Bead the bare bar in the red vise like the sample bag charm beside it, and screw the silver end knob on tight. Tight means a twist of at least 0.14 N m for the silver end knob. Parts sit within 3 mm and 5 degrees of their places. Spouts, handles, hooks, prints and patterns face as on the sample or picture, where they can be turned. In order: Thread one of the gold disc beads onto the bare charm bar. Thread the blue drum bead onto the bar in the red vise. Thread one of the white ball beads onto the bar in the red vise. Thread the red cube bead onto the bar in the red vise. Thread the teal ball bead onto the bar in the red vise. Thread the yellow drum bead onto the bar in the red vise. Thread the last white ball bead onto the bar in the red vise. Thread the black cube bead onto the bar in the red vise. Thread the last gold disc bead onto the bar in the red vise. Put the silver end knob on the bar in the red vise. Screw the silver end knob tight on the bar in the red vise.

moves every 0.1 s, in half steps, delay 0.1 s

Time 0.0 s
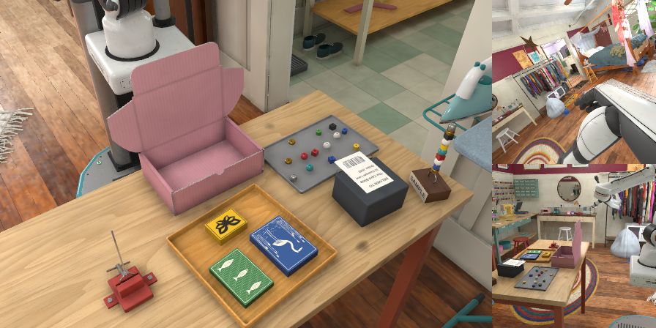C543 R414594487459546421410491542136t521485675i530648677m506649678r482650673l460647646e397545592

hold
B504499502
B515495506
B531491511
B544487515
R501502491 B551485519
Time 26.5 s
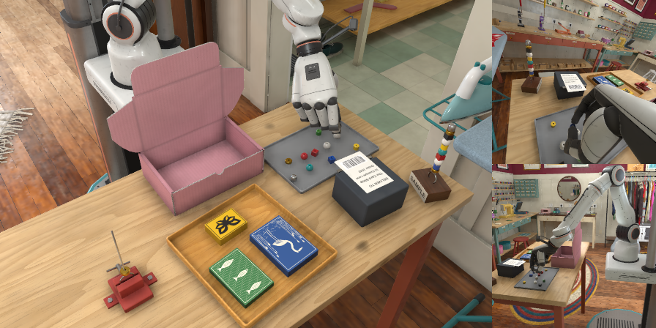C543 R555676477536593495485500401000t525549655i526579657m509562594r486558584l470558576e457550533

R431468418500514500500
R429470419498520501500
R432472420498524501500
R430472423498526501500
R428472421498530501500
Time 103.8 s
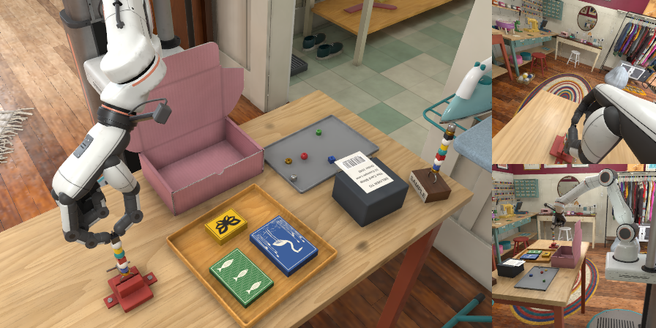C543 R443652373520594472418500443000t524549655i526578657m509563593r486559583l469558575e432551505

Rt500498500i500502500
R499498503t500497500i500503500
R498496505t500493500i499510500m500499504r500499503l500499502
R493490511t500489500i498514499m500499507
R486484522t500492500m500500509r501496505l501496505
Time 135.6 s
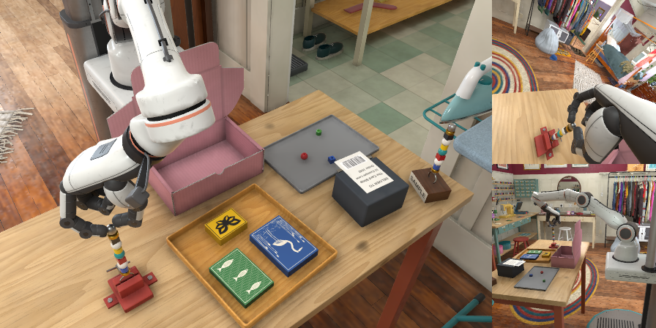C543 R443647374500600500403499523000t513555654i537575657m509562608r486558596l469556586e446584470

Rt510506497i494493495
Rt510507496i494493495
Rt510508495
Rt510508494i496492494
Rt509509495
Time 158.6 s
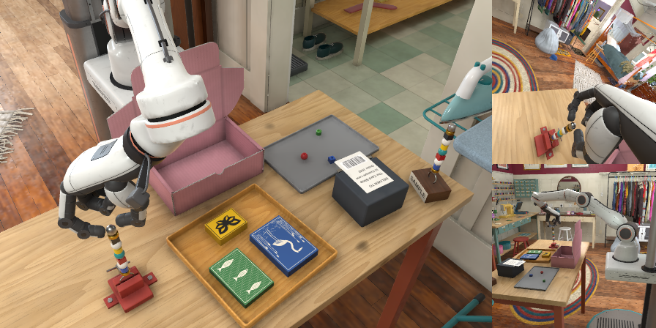C543 R443647374500600500403500523000t510552654i538578656m509562608r486558596l469556586e446584470

Rt508506498i495493496
Rt509506498i495493496
Rt509506497i494493495
Rt510506496i494493495
Rt510507495
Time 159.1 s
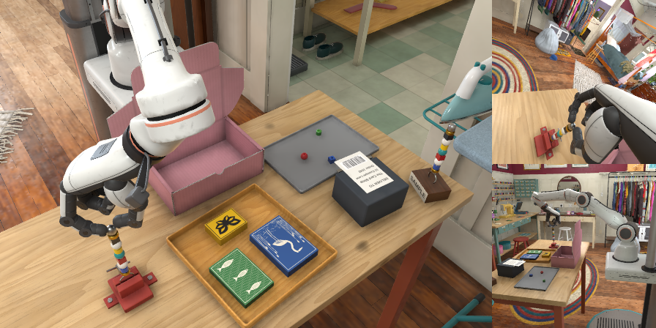C543 R443647374500600500403500523000t514554655i535577657m509562608r486558596l469556586e446584470

Rt510508495i495492494
Rt510509495
Ri497491495
Rt508510495
Rt504498499i498502500
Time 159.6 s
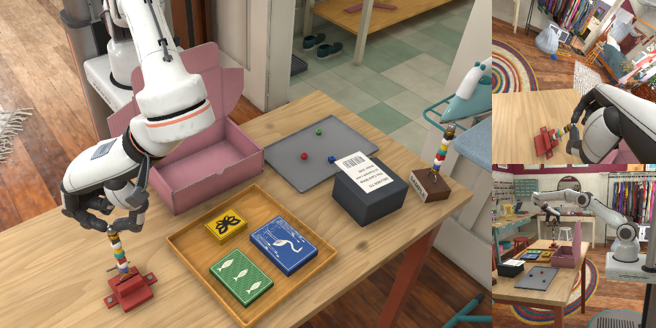C543 R443647375500600500403500523000t522551655i528580657m509562608r486558596l469556586e446584470

Rt503495499i499505500
Rt501494500i499505500
Rt496496500i503503500
Rt490500500i508500500
Rt487505500i512496500
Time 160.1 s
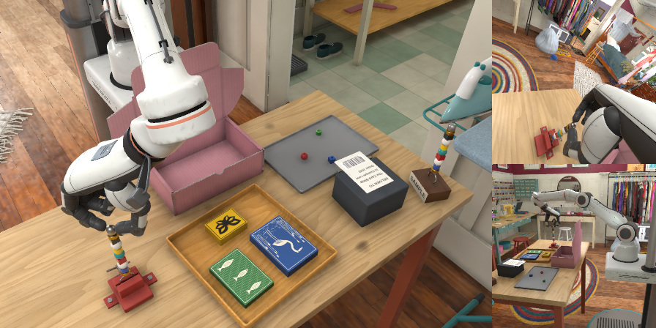C543 R443647374500600500403499523007t524545654i526585657m509563608r486558596l469556586e446584470

Rt488506500i510494500
Rt495507500i505493499
Rt503509498i498491497
Rt508511497i494489495
Rt509508498i494492496
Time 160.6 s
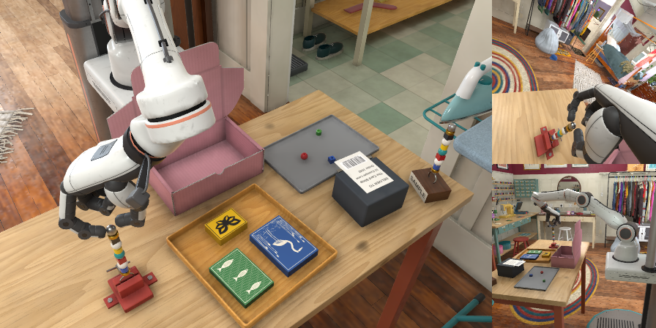C543 R443647374500600500403499523000t511553654i538577656m509562608r486558596l469556586e446584470

Rt508506498
Rt509506498i495493496
Rt509506496i495493495
Rt510507496i495493495
Rt510507495i494492494
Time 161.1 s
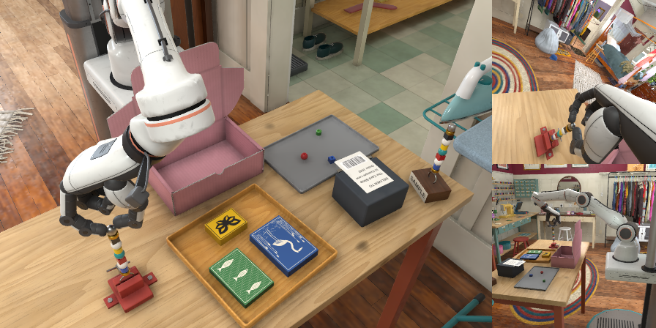C543 R443647374500600500403500523000t515553655i535577657m509562608r486558596l469556586e446584470

Rt510508495i495492495
Rt509509495i496491495
Rt508510495i499491495
Rt504499499i499501500
Rt502497499i499504500
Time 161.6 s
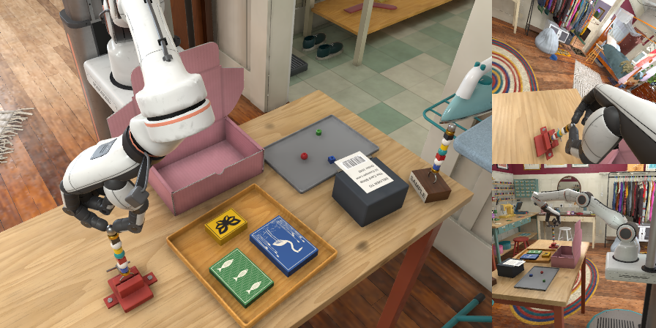C543 R443647375500600500403500523000t523550655i526580657m509562608r486558596l469556586e446584470

Rt502494500i499506500
Rt499495500i501504500
Rt493498500i506501500
Rt488503500i511497500
R499498503t486506500i512494500
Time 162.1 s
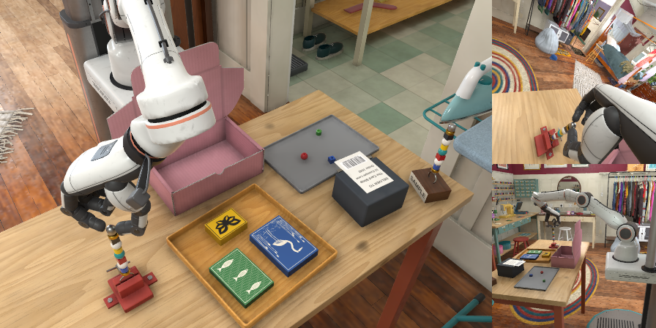C543 R443647374500600500403499523007t523545654i527585657m509562608r486558596l469556586e446584470

Rt491507499i507494499
Rt499509499i500492498
Rt507510498i495490496
Rt509511497i493489495
Rt508506498i495493496
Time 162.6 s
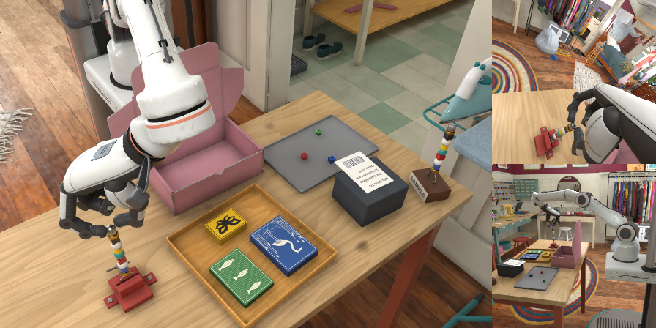C543 R443647374499600500403499523000t512555653i537576656m509562608r486558596l469556586e446584470

Rt509505498i495493496
Rt509506497i495493495
Rt510506496
Rt510507495i495492494
Rt510508495i495492494
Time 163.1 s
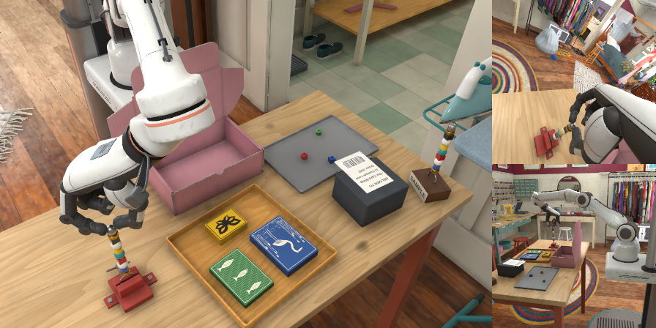C543 R443647374500600500403500523000t516553655i533578657m509562608r486558596l469556586e446584470

Rt510509495
Ri497491495
Rt508510495
Rt503498499i499502500
Rt502495500i499505500
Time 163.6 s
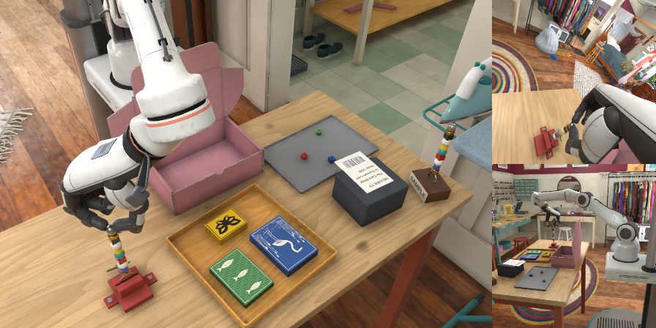C543 R443647375500600500403500523000t523551655i526580657m509562608r486558596l469556586e446584470

Rt501494500
Rt495496500i504503500
Rt489501500i509499500
Rt486505500i512495500
Rt490507500i510494500
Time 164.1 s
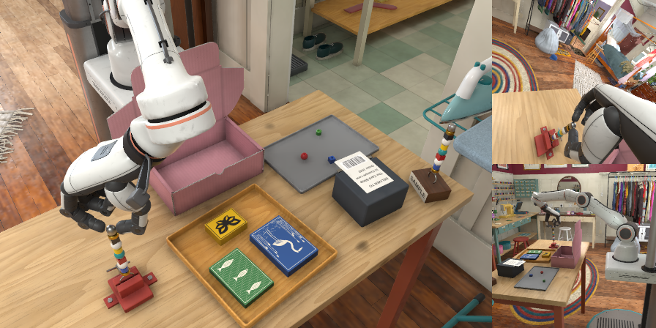C543 R443647374500600500403499523007t520546654i530584657m509563608r486558596l469556586e446584470

Rt497508499i503493499
Rt504509498i497491497
Rt508511497i493489495
Rt509506498i495492496
hold
